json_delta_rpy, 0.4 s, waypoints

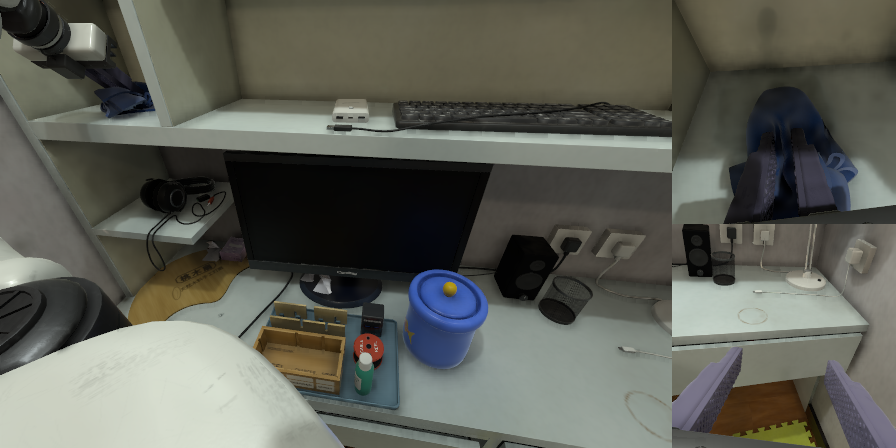R 419 -393 224, 84 34 -42, 38 -93 0, 81. L 209 852 521, 52 59 -61, 75 -66 0, 16. Base. Head 50 34. Camera 127 66 617, 53 64 -56, 77 -64 0

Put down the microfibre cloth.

{"right": {"position": {"x": -0.3, "y": 1.4, "z": 1.0}, "rotation": {"roll": -0.1, "pitch": 0.0, "yaw": 0.0}}, "left": {"position": {"x": -40.3, "y": -35.3, "z": -6.7}, "rotation": {"roll": -0.6, "pitch": 0.7, "yaw": -0.1}, "grip": 0.07}}
